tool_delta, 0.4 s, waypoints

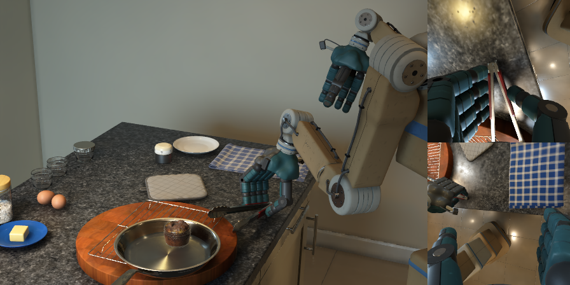R 388 627 2018, -38 91 -18, 28 30 91, 156, tips 0 -96 181, 43 93 184, 14 93 184, -14 93 184, -43 93 184. L 162 866 1755, -30 95 -1, 66 21 -72, 32, tips 0 29 179, 43 -29 182, 14 -29 182, -14 -29 182, -43 -29 182. Camera 908, 1 36 93, 100 -2 0

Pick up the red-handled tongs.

R500500500500500500500 L500500498500500500502t500501500i500499500m500499500r500499500l500499500
